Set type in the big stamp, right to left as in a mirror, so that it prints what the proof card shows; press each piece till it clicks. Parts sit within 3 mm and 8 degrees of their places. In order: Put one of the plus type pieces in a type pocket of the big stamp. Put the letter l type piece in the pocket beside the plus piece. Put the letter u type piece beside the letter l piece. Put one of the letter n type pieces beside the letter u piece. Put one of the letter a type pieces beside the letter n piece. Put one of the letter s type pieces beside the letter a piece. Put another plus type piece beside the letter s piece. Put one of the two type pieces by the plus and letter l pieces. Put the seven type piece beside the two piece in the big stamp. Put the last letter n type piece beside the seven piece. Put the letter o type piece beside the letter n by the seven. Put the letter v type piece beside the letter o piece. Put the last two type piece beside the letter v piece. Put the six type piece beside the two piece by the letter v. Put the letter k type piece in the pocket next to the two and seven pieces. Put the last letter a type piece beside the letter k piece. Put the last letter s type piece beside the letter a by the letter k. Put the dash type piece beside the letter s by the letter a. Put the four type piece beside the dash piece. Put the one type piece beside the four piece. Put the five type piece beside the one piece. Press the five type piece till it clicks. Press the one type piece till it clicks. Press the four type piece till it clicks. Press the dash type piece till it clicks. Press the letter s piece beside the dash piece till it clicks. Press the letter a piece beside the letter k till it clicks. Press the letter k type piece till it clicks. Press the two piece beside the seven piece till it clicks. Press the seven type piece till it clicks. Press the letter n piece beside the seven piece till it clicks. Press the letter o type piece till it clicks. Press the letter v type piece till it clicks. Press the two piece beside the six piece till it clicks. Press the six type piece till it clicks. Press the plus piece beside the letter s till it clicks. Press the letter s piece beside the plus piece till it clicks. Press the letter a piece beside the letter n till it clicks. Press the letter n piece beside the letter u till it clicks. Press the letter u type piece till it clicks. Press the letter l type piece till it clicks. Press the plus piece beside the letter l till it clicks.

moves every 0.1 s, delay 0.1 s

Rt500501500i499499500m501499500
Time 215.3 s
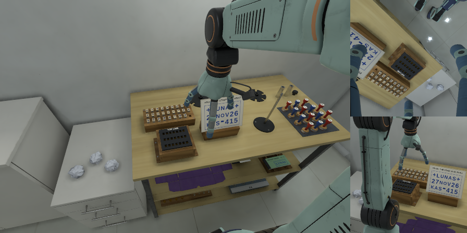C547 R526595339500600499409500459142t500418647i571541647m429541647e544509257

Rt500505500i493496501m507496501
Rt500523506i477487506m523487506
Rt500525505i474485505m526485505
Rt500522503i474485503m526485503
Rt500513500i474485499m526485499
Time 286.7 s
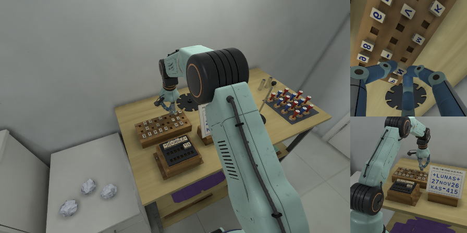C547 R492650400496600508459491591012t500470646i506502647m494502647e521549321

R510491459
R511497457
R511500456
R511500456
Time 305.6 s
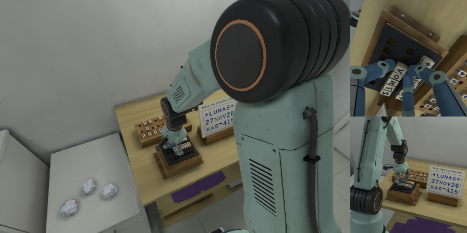C547 R498652345497600507458493590017t500466646i507503647m493503647e526522292

Rt500499500i499500499
Rm502500499
Ri498500499m502500499
hold
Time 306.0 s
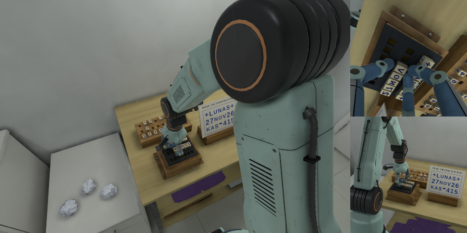C547 R498652345497600507458493590018t500464646i507503647m493503647e526522292

hold
R500494500
R499489500
R494487503
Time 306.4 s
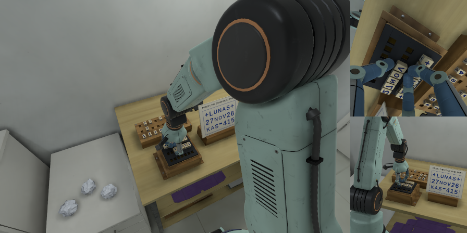C547 R498650345497600507458493590018t500464646i507503646m493503646e527521291

R487489508
R476494516
R468498521
R464500523
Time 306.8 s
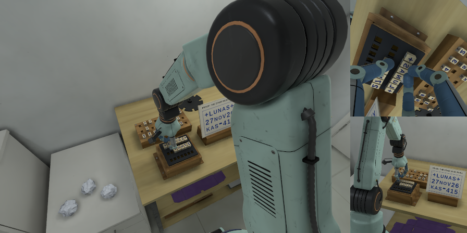C547 R490646350497600507458493590018t500464646i507503646m493503646e525522292

R464500523
R465500523501501501500
R465501523
R465506522
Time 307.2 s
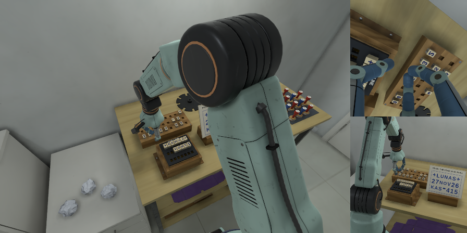C547 R473646361497600507458492591018t500464646i507503646m493503646e515531300

R467512521
R475520516
R485524510
R494521504
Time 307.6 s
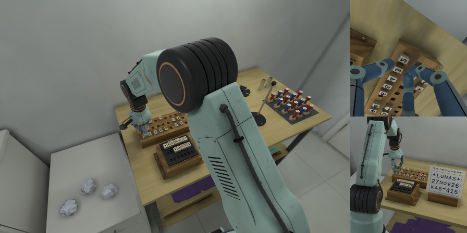C547 R462653368497600507459493591018t500464646i507503646m493503646e509539306

R498516501
R500511500
R500507500
R500503500
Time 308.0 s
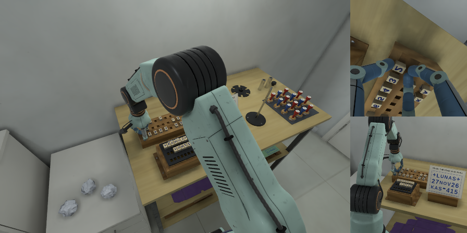C547 R461659368497600507459492591018t500464646i507503646m493503646e506544309

hold
hold
R501500498t500504500i497499500m503499500
R502500497501499500500
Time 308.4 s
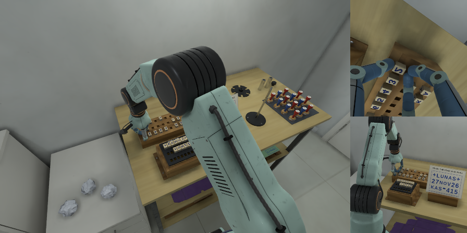C547 R461660368497600507459492591018t500465646i507503646m493503646e506544309

Rt500504501
Rt500504500
Rt500505500
Rt500502500i496498498m504498498
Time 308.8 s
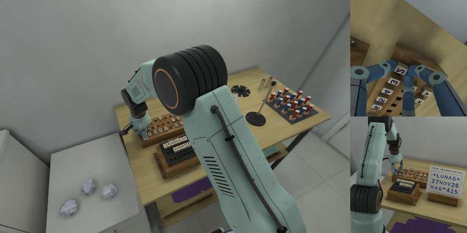C547 R461660368497600508458491590015t500470647i507503648m493503648e506543309

R500498500t500504498i491495495m508496495
R500495500t500508497i487493492m512493492
R501490500t500509497i487493492m513493492
R502485499
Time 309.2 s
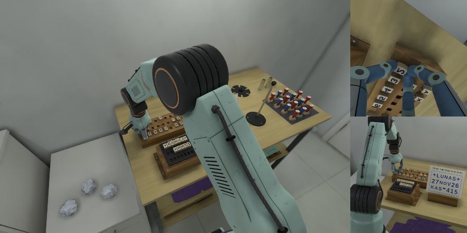C547 R462657368496600508458491590012t500470646i506502647m494502647e507542308

R505478496
R511473491
R523476482
R534483474499501500500
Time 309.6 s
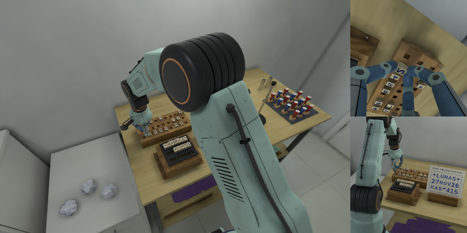C547 R467647363496600508458491590012t500471646i506502647m494502647e512534302

R540491470
R542497469
R541501469
R539502470
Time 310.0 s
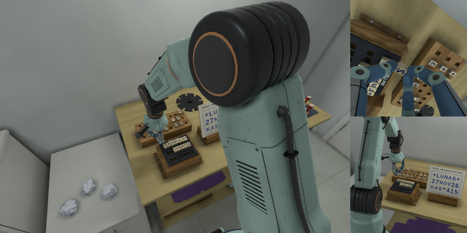C547 R483645352496600508459491591012t500471646i506502647m494502647e520525294

R530506477
R519511486
R509511494
R502507498
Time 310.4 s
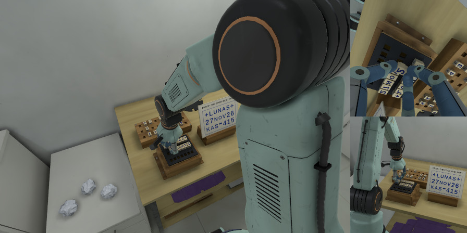C547 R494648343496600508459491591012t500471646i506502647m494502647e526520289

R500503500
hold
hold
hold
R500502501497499500500
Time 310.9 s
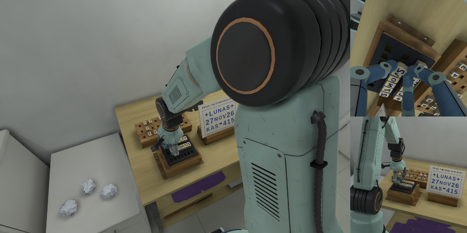C547 R495649343496600508459492591012t500471646i506502647m494502647e526521290

R500504501495499500500
R501505501
R501504500
R500503500
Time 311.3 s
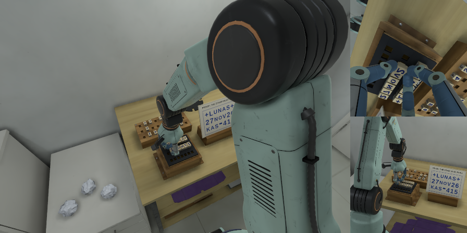C547 R495651343496600503458496591012t500471646i506502647m494502647e525522292

R500502500
R500502500
hold
hold
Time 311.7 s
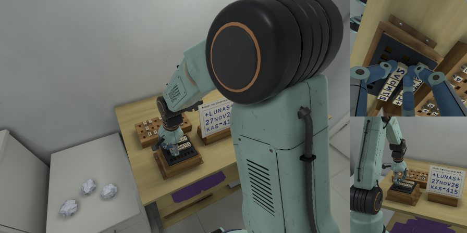C547 R495652343496600503458496591012t500471646i506502647m494502647e525522292

hold
Rt500495500i501502500m500501500
hold
Rt500495500
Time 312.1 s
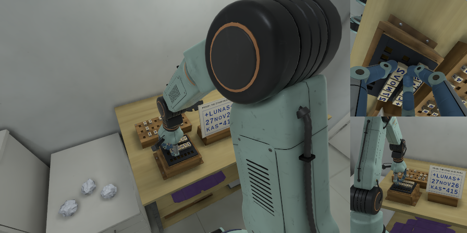C547 R495652343496600503458496591013t500470646i506503647m494503647e525522293

Rt500497500i499500499
hold
hold
Ri498500498
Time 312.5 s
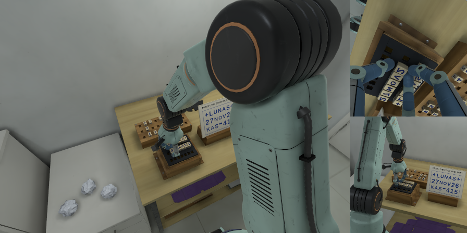C547 R495652343496600503458496591018t500465646i507504647m493503647e525522293

Rm501500499
hold
hold
hold
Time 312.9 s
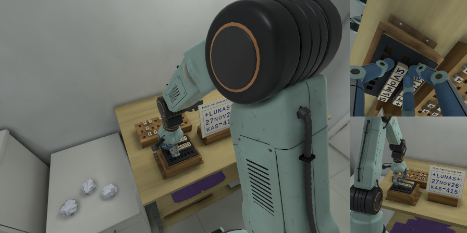C547 R495652343496600503458496591018t500464646i507504646m493503647e525522293

R500494500m501500499
R500488501
R499487507
R497489515501500500500
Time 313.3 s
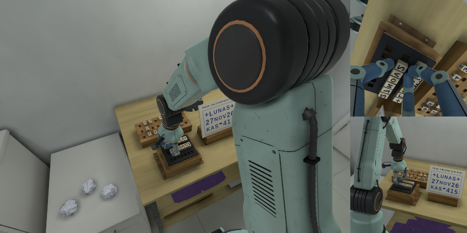C547 R495649343496600503458495591019t500464646i507504646m493504646e526521291

R493494529
R491498541501500500500
R490500546501500500500
R490501546502500500500
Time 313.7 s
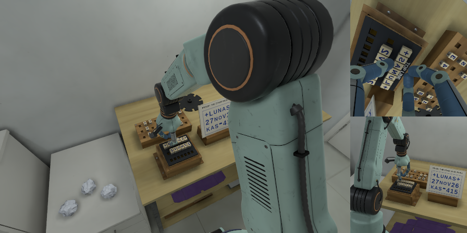C547 R492646355496600504458495590019t500464646i507504646m493504646e524525296

R490506545
R491512541502501500500
R493520531
R496524518502500500500
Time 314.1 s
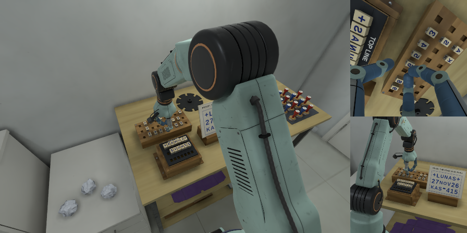C547 R488649375496600506458493591019t500464646i507504646m493504646e520535308

R498522508
R499516502
R500511500
R500506500
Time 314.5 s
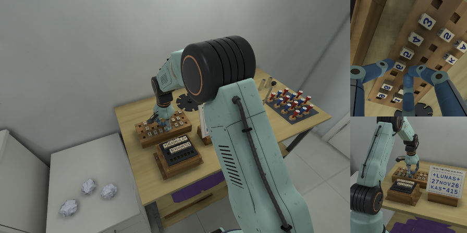C547 R486659380497600507458492591019t500464646i507504646m493504646e518542314

R500503500
hold
hold
hold
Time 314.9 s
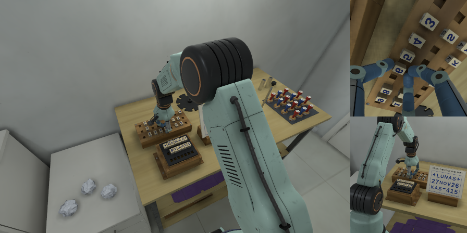C547 R486660380496600508458492590019t500464646i507504646m493504646e518542314

R501500498t500504500i497499501m503498500
R502500497
Rt500504500i496498500
Rt500504500m501500499
Rt500504500i498499499
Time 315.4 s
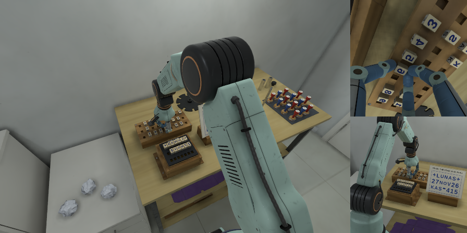C547 R487660379496600508458492590015t500469646i506503648m493503647e518542314

Rt500501500i497499499m503499499
R500497500t500503499i493496496m508496496
R500494500t500506498i489493493m512494494
R500490500t500509497i487492492m514493492
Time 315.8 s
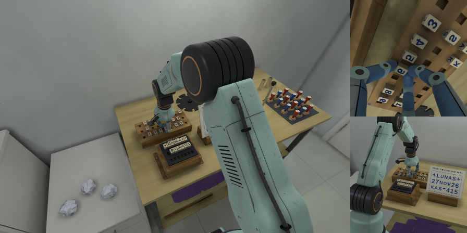C547 R487659379496600508458492590014t500470647i506503648m493503647e518541314

R500485498t500508497i487493492
R501478493t500509497
R501474486
R503477473
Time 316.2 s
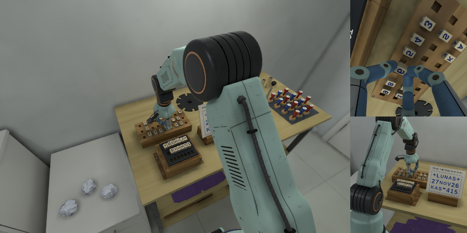C547 R487653378496600508458491590012t500470646i506502647m494502647e519537310

R504483462
R504491455
R505497453
R505500453499500500500
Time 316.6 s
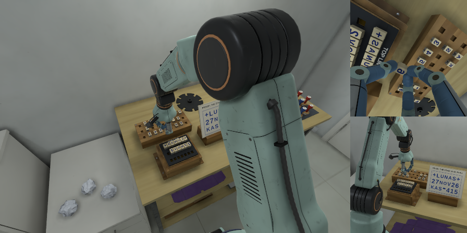C547 R489645360496600508458491590012t500470646i506502647m494502647e523525296

R504502455
R503506465
R502510477
R501510490
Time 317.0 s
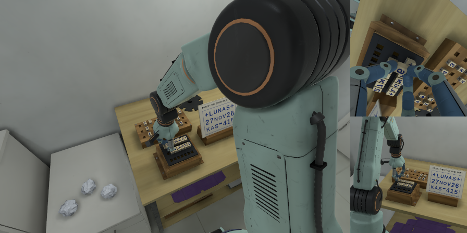C547 R491646344496600508458491590012t500470646i506502647m494502647e525520289

R500508497
R500504500
hold
hold
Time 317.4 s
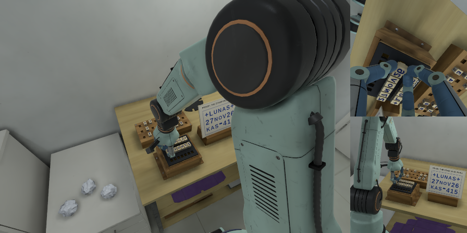C547 R491649341497600507458492591012t500470646i506502647m494502647e525521289

hold
R501502501498500499500
R501505501496500498500
R501505501
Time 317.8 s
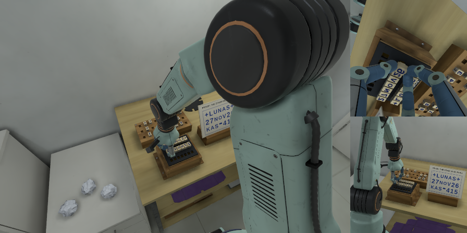C547 R491650341497600505458494591012t500470646i506502647m494502647e524521290

R500503501499500499500
R500502500
R500503499
hold
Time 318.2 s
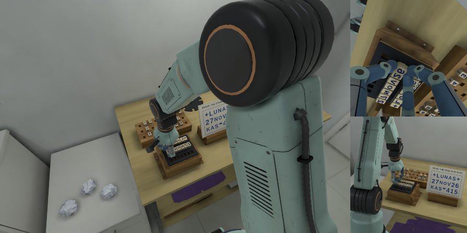C547 R491652342499600504458496591012t500471646i506502647m494502647e523523292

Rt500508498
hold
hold
hold
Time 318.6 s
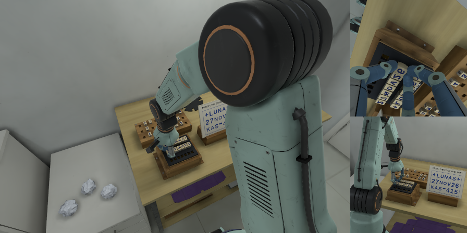C547 R491652341499600504458496591012t500471646i506502647m494502647e523523292

Rt500495500i501502500m499501500
hold
Rt500495500
Rt500497500i499500499m501500499
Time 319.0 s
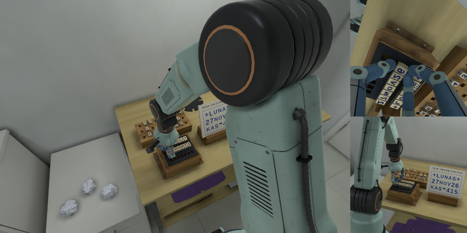C547 R491652341499600504458496591017t500466646i507504647m493503647e523523292

hold
hold
Ri498499499m501500499
hold
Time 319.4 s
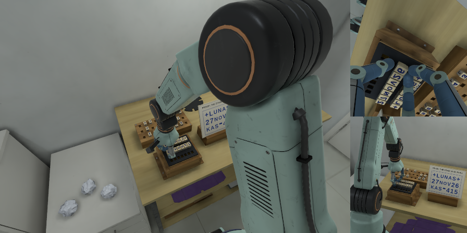C547 R491652341499600504458496591019t500464646i507504647m493503647e523523292

hold
hold
R500494500
R500489501
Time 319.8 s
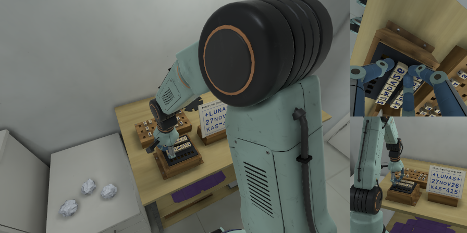C547 R491651341499600504458496591019t500464646i507504647m493504646e523522291

R497487506
R493489514i499500499
R487493527501500501500
R482498536
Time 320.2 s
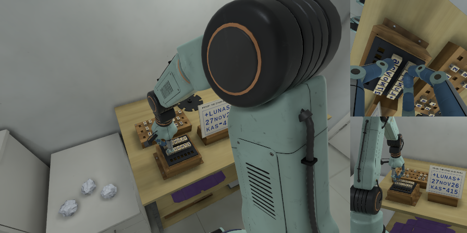C547 R488646348498600504458496591019t500464646i507504647m493504646e523523293

R480500540
R479500541501500500500
R480500540502500501500
R480500540i498499499
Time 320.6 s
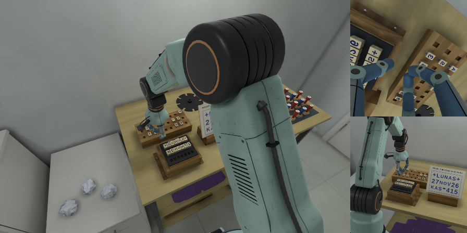C547 R479646366498600505458495591019t500464646i507504646m493504646e517532303

R480500540
R480501540502500501500
R481506539
R482512536
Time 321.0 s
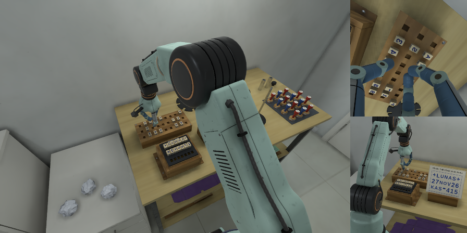C547 R471647381497600506458493591019t500464646i507503646m493504646e513541310

R486520527
R492524517502500501500
R496521508
R499515502
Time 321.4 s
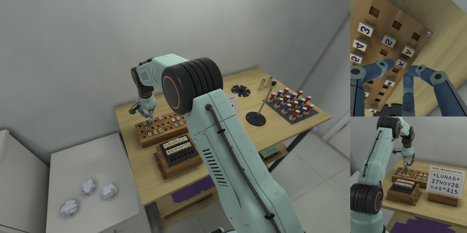C547 R466656391496600507458492591019t500464646i507503646m493504646e508554319

R500511500
R500507500
hold
hold
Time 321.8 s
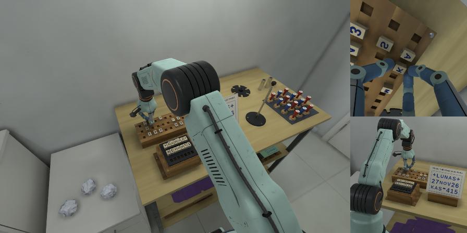C547 R466660392496600508458491591019t500464646i507503646m493504646e508557320

hold
R500501498t500505500i497499500m504498500
R500501497
Rt500505500
Rt500505500m503499499
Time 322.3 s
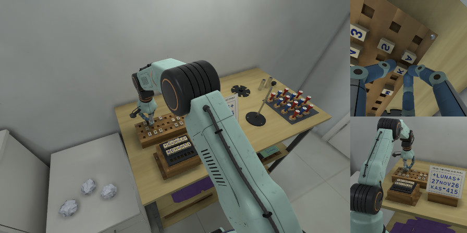C547 R466660391496600508458491590015t500468647i507503647m494503648e508556320

Rt500502500i495498498m505498498
Rt500505498i491496495m509496495
R501498500t500508497i487493492m513493492
R501495500
R500490500t500508498i486493492m514493492
